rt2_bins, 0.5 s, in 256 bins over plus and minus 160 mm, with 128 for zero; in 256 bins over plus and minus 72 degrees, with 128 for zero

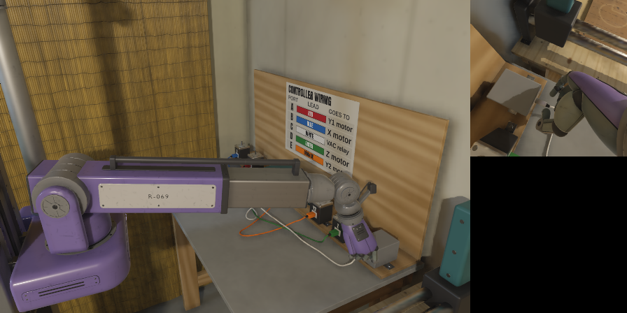R 769 -133 73, 28 51 -81, 10 -86 -50, 14, tips 18 25 104, 17 71 105, 7 37 87, -9 31 78, -18 32 70. Base. Camera 195 -793 716, 28 88 -39, 95 -32 -4

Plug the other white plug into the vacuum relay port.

0 54 117 180 128 128 128 218 128 128 128 128 128 128 128 128 128 128 128 128 128 128 128 128 128 128
